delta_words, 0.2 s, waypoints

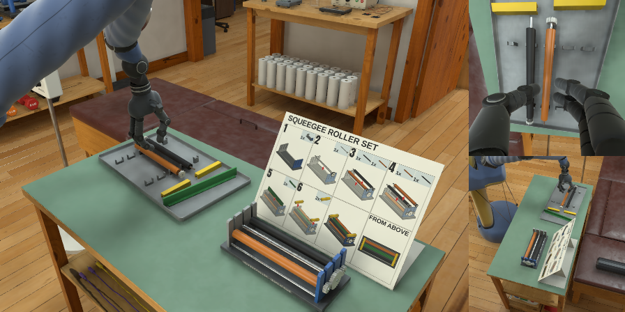R -274 653 1198, 8 99 6, -72 10 -69, 24, tips 0 -24 176, 15 23 178, -15 22 178. Base. Camera 1548, -1 51 86, 100 1 0

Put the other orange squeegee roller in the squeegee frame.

R down 4 tipaway 0t500500500i500499500m500500500 B500500500
